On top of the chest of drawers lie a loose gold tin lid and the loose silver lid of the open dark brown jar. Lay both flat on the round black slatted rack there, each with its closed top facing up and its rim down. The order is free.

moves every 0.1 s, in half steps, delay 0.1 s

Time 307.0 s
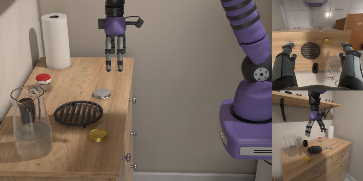C526 R483643596500600500496500400126t518426647i518574647m482574647r482426647e565568601

hold
R498508496t500506500i500494500m500494500r500506500
R491522491500502500500t500512500i500489500m500489500r500511500
R482544480i500489500m500489500r500511500
R473564471500504500500t500509499i500489499m500489499r500511499
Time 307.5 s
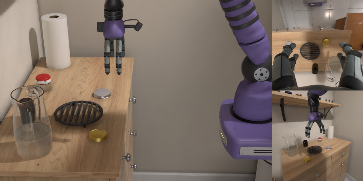C526 R482646594500600500495500400115t518435647i518565647m482565647r482435647e564569600

R466578466t500506500i500489500m500489500r500511500
R466582464500504500500t500505500i500489500m500489500r500511500
R468582463t500506500i500495500m500495500r500505500
R468582465500504502500t500507500i500496500m500496500r500504500
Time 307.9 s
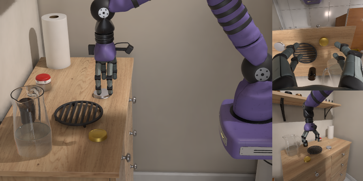C526 R473666586501600500493500400092t518444647i518552647m482552647r482448647e551576597

R470584469t500508500i500496500m500496500r500504500
R475584473500504502500t500500501i500492500m500492500r500508500
R479584478t500513500i500473497m500473497r500527497
R484582484498504500500t500501500i500499500m500499500r500501500
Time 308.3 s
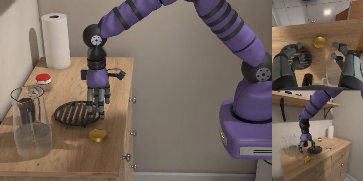C526 R467685579500600501490501401076t518450647i518543647m482543647r482457647e540585594

R491566491t500501499i500501500m500501500r500499500
R496544496t500496500i500513501m500513501r500487501
R500522498500502502500t500499500
hold
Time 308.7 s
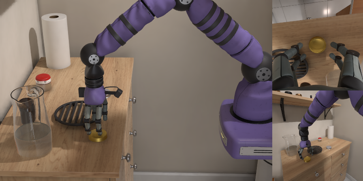C526 R466696578500600500488500401078t518452647i518546647m482546647r482454647e535590593

hold
hold
R502502500
R502518502
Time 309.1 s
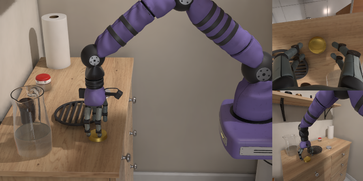C526 R466696578500600500488500401079t518452647i518547647m482547647r482453647e535589593

R502532504
R500532502
R500524500
R500516500
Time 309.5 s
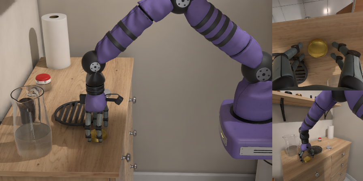C526 R466702578500600500488500401079t518452647i518547647m482547647r482453647e533592593

R500510500
R500504500
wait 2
Rt500506500i500495500m500495500r500505500
Rt500511500i500489500m500489500r500511500
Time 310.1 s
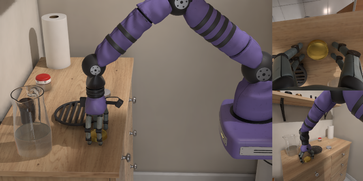C526 R466704578500600500488500401079t518452647i518547647m482547647r482453647e532593593

Rt500512500i500488500m500488500r500512500
Rt500511500i500488500m500488500r500512500
Rt500501500i500498500m500498500r500502500
Rt500505499i500492499m500492499r500508499
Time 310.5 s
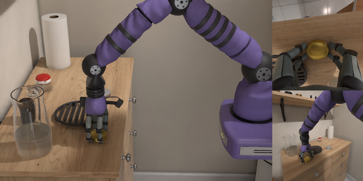C526 R466704578500600500488500401056t518464647i518536647m482536647r482463647e532593593

Rt500511498i500486497m500484497r500514497
Rt500515497i500479495m500478495r500521495
R500490500t500514497
R500474500
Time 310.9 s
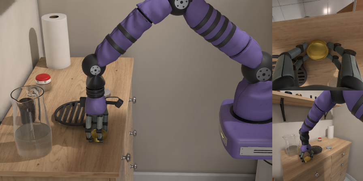C526 R466704578500600500488500401051t519466647i518533646m482534647r482467646e532593593

R494458515
R482446540
R471454564
R462476579
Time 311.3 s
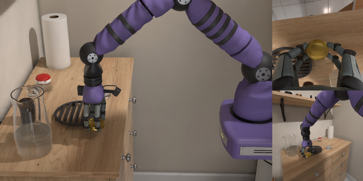C526 R463694584499600500488500401051t519466647i518533646m482534647r482467646e535590595

R459496585
R459502583
R467502568
R479500545
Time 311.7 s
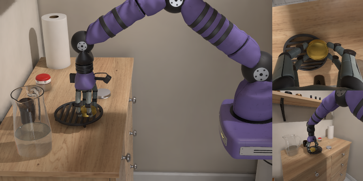C526 R454693604500600500488500401051t519466647i518533646m482534647r482467646e530596606

R489500523
R495500509
hold
hold
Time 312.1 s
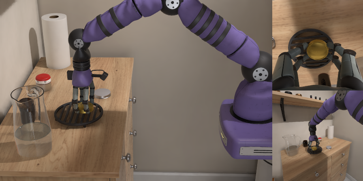C526 R452693607500600500488500401051t519466647i518533646m482534647r482467646e529597607

hold
hold
R502514500
R502528498
R502528500
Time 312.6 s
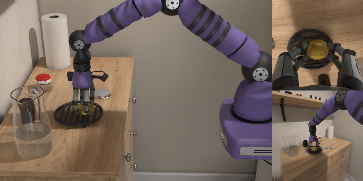C526 R453695607500600500488500401051t519466647i518533646m482534647r482467646e529597607

R500520500
R500512500
R500506500
R500502500
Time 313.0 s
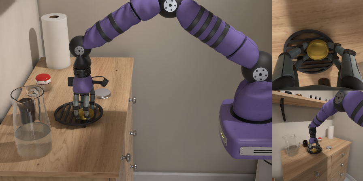C526 R453699607500600500488500401051t519466647i518533646m482534647r482467646e527599607

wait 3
R500500500t500507498i500491498m500490498r500510498
Rt500499500i500499500m500499500r500501500
Ri500501500m500501500r500499500
R502502500t500499500i500502500m500502500r500499500
Rt500498500i500502500m500502500r500498500
Rt500497500i500503500m500503500r500497500
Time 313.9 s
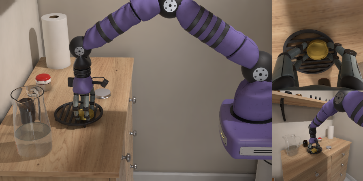C526 R453700607500600500488500401055t519464647i518535646m482536647r482465646e527599607

Rt500492500i500509500m500509500r500491500
R500498500t500489500i500516500m500515500r500485500
R500486500i500516500m500516500r500484500
R501470506i500508500m500508500r500491500
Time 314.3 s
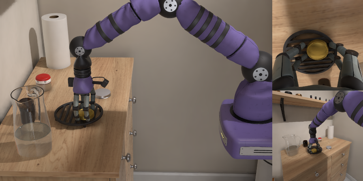C526 R453699607500600500488500401075t519455647i518545647m482546647r482455647e527599607

R508460531t500499500i500501500m500501500r500499500
R515460561i500497500m500497500r500503500
R519472578m500497500
R520488586e514490533
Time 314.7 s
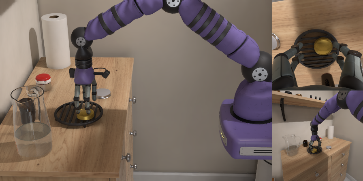C526 R455691616499600500488500401081t519452647i518549647m482550647r482451647e532595613

R520498590
R520500590m500499500r500501500
R520502590
R520506588
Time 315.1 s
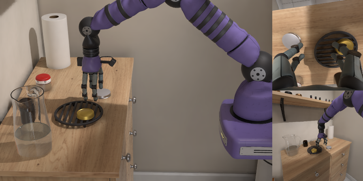C526 R459691634500600500488500401080t519452647i518548647m482548647r482452647e534594619

R519512582
R518518572
R512520551
R508516531
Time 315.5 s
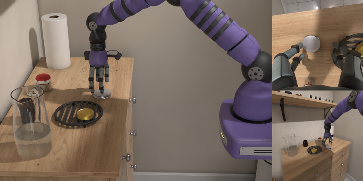C526 R463693652500600500488500401080t519452647i518548647m482548647r482452647e535596628

R504508514
hold
hold
hold
